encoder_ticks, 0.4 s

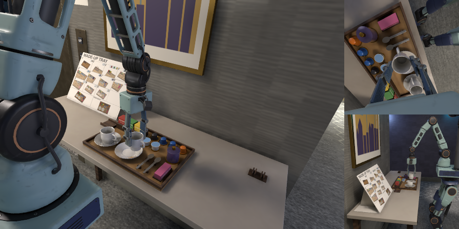R joints -9 20 1 131 -1 29 -72, 380 57 103, 0 0 -100, -99 14 0, 56. Torso joints 411. Base. Camera -70 -339 521, 77 43 -46, 53 -84 10
1947,2273,2055,3540,2037,2377,1231,56,411,0,0,2048

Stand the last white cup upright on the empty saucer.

1912,2297,2082,3538,2015,2354,1219,50,411,0,0,2048
